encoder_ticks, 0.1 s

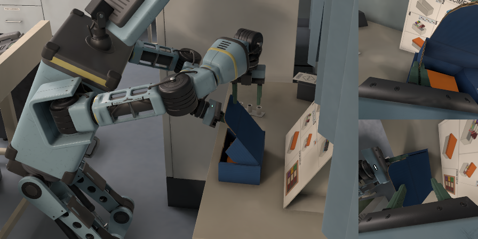R joints 130 7 -84 60 97 -102 -30, 592 -33 240, 1 1 -100, 99 -10 1, 65. L joints 97 23 -90 117 1 -90 92, 563 34 110, 92 -6 -38, -4 -100 5, 2. Torso joints 396. Base. Camera 545 -1572 1085, -10 85 -51, 99 9 -4
3524,2124,1090,2728,3149,891,1710,65,3147,2310,1023,3377,2061,1019,3090,2,396,0,0,2048

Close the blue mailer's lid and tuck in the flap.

3514,2141,1091,2773,3149,894,1749,65,3147,2307,1024,3371,2068,1017,3086,4,395,0,0,2048
